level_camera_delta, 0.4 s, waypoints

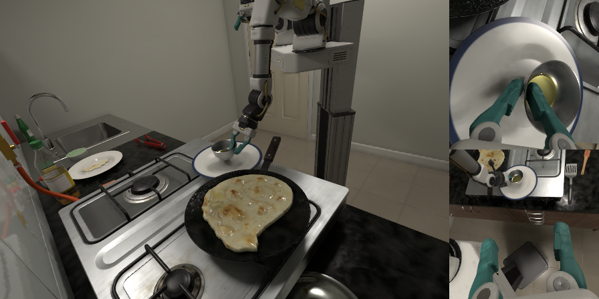R 92 -2 1091, -30 73 -61, -90 0 44, 72. L -21 370 673, -56 77 -30, -73 -29 61, 3. Camera 534, -7 47 88, 99 15 0

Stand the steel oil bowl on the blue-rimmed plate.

R500500500500500500500 L500522500500501501497
